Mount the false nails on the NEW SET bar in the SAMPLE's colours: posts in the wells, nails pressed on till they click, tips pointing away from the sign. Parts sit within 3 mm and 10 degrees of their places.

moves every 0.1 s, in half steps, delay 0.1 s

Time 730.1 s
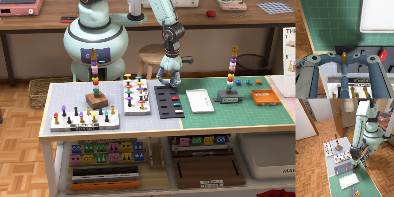C532 R528728647500600500460500408010t500484633i509506632m489506632e485596680

R474440475500472500500
R459448459500464500500
R443464445500458500500
R433482437502450500500
R429492433502444500500t500504498i496496497m503498498
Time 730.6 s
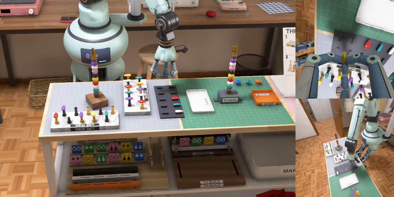C532 R517715637501600500491500400010t500484633i510507632m489506632e474590678

R427498428500440502500
R427502428498440500500
R425502428500438500500
R425500430500436500500
R427500428498438500500
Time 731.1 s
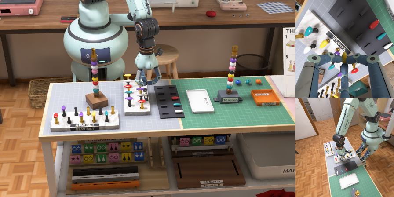C532 R497715617501600501547500412010t500484633i509506632m489506632e464593670

R427500428498440500500
R427500430500444502500
R429502433500450502500
R435506439500458500500
R445508447500464500500
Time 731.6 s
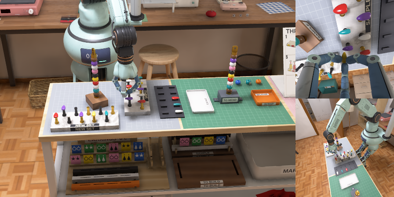C532 R477715598500600501585500447010t500484633i509506632m489506632e455600661

R459512459498474500500
R471518471498484500500
R486520486498492502500t500503498i497497498m502500499
R496520496
R500514500500500500500
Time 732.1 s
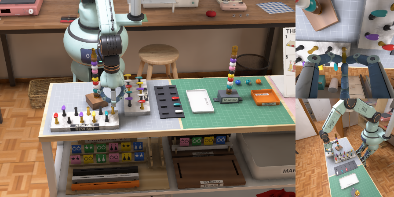C532 R469719589500600500593500463010t500484633i510507632m489507632e452605657

R500510500
hold
hold
hold
R500506500500502500500
R498512500500506500500
